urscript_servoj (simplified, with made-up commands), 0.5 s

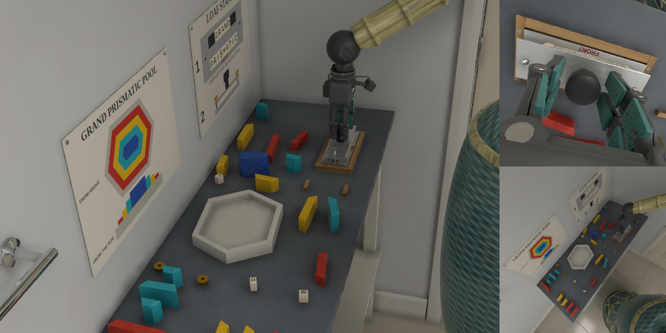R joints 138 43 33 114 -65 -60 23, 673 -269 929, 0 0 -100, -41 91 0, 52. Torso joints 563. Base. Camera -259 1017 1791, 60 -60 -52, -73 -68 -5
servoj([2.4029, 0.7454, 0.5731, 1.9923, -1.1271, -1.0538, 0.4010])
rq_move(136)
set_torso([0.563])
set_base([0.000, 0.000, 0.0000])

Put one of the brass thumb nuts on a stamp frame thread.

servoj([2.4396, 0.7482, 0.5859, 1.9870, -1.0927, -1.0926, 0.3817])
set_base([0.000, 0.000, -0.0003])
